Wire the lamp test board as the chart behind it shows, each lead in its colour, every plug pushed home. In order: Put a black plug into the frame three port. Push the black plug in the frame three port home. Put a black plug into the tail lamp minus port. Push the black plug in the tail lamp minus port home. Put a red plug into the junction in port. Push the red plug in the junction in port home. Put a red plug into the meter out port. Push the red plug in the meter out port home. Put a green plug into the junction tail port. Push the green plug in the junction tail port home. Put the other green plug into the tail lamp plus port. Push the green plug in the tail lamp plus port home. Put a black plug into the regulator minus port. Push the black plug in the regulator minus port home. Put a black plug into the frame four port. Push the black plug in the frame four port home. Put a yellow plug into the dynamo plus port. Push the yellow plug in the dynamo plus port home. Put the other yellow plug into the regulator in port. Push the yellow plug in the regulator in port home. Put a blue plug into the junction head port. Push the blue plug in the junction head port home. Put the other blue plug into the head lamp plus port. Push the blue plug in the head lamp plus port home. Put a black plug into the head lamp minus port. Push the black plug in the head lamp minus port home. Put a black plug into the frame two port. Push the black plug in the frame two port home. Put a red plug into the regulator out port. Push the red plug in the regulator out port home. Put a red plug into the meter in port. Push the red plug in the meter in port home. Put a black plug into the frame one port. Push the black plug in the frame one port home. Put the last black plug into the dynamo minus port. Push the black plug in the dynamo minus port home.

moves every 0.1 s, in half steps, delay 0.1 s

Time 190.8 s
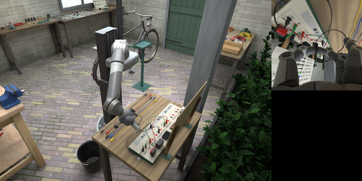C536 R505725454558579521461505592004t500483658i530594676m500511660r470594676e469623527

R529552501516516476500
R523566501512512483500m500484490
R509570499508510488500
R500552500505508491500
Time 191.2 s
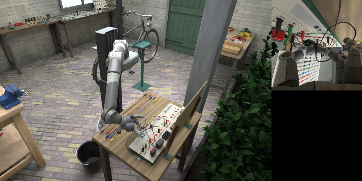C536 R512736454575563521475497597004t500483658i530594676m500511660r470594676e463642523

R499528502t500509495i500500501m500485492
R500510500m500487492
Rt500506497i500499501m500491495r500499500
hold
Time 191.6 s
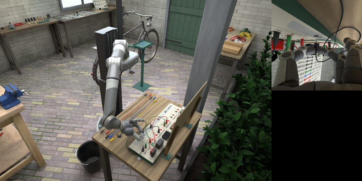C536 R512742454577560520477497597004t500483658i530595676m500511661r470594676e462646522

hold
Rr500501500
R499502502501500496500
R496508501503500490500
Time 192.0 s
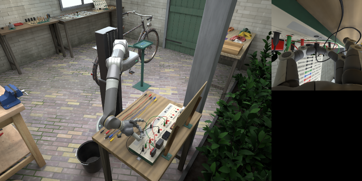C536 R512742453577560520477497597004t500483658i530594677m500511661r470594676e462646522

R494510500503500490500
R498510499
R502508501
R501508503
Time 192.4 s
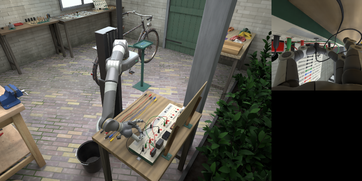C536 R511744453580556521477496597004t500483658i530594677m500511661r470594676e460652522

R500506500
hold
hold
hold
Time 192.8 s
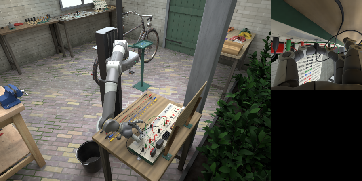C536 R511745454580556521477496597004t500483658i530594677m500511661r470594676e460653522

R500502500501500498500t500507496i500501499m500489494r500501500
R498502499502500494500
Rt500508496m500487493
R497502501501500496500t500510495m500485491r500499500
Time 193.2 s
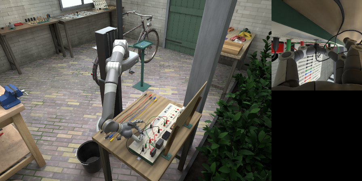C536 R511745453582554521477496597004t500483658i530594676m500511661r470596676e459655522

R499504502t500511494m500483490
R500506500t500510494i500499501m500485491
R500508500t500511494m500483490
R499510502t500513493m500481488
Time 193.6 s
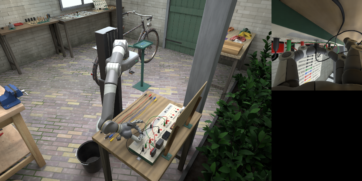C536 R511745453582553522477496597004t500483658i530594676m500511661r470594676e459657522

Rt500514492m500479486
R499506502t500516490m500477484
Ri500501499
hold
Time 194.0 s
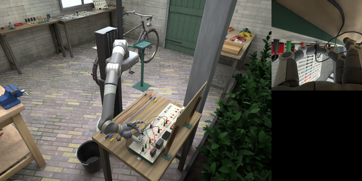C536 R510746453582553521477497597004t500483659i530594677m500511661r470594676e459658522

hold
R501502503m500475484
R501498503t500517489m500475483
hold
R501500503t500516490i500499501m500477484
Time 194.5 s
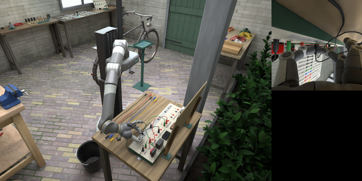C536 R511746453582553521477496597004t500483659i530595676m500511661r470594676e459657522

R501502503t500517490m500476484
R499504502t500517489m500475482
R499506502
R501508503
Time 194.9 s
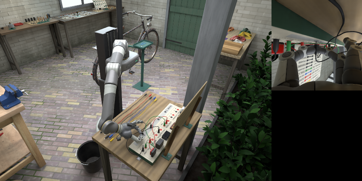C536 R510746453582553521477497597004t500483659i530594677m500511661r470594676e459657522

R501510503
R501510503
R499510502
hold
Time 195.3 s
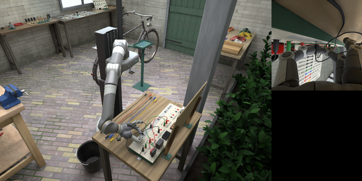C536 R511746453582553521477497597004t500483659i530594677m500511661r470594676e459658522

R501506503
hold
hold
R501504503i500501499m500475483
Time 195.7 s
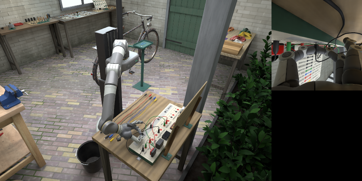C536 R511747453582553521477497597004t500483659i530594677m500511661r470594676e459658522

R499502502500500500500t500512492i500509496m500482488r500508496
Rt500502497i500519490m500497495r500520489
R501498503499500502500t500496499i500520488m500508499r500519489
R502496501497500516500t500495499i500517489m500510499r500520487
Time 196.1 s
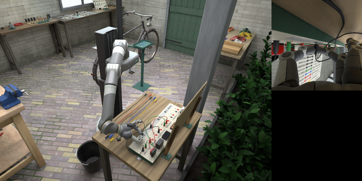C536 R511747454582553521477497597005t500483658i530609669m500512659r470610668e459657522

R504492499493498529500t500494500i500513490m500510501r500514489
R504490499490498537500t500497500i500510491m500505501r500510492
R504494501490500539500m500501500
R504494501491500539500r500505496
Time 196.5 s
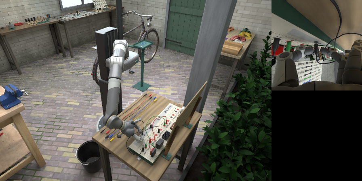C536 R511746453566573517477498597019t500478658i530620661m500520660r470622660e468640523

R504496501492498537500m500499500r500503497
R504496499490498537500i500505496
R504496501490498539500
R506494502491500539500
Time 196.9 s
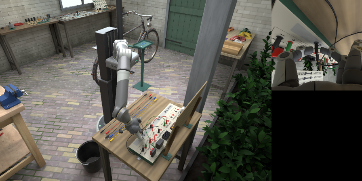C536 R511746454543589512477498597018t500478658i530621660m500520660r470625657e482628527

R508496502491500539500i500504496
R506498500492498537500
R506498502492498537500
R506498502490500537500i500504496
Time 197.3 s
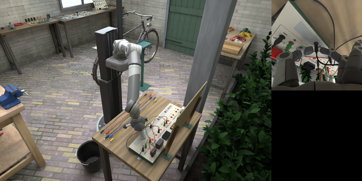C536 R511745454517598506477498597018t500478658i530621660m500520660r470625657e498624533

R506498502491500533500i500503497
R504498501495498522500
R502500501499498510500
R500500500499500504500
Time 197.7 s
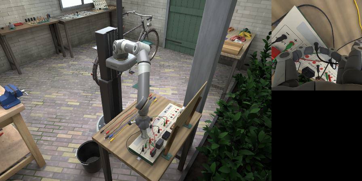C536 R512745454500600502477498597018t500478658i530621661m500520660r470625657e508625537

Ri500503497
hold
hold
Rt500504500i500505495m500496500
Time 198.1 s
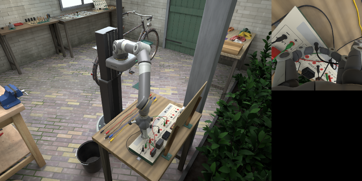C536 R512745454500600501477499597018t500478658i530619662m500520660r470625657e509625537

Rt500505500m500495500
Rm500495500
Rt500504500m500495500
Rt500503500m500495500
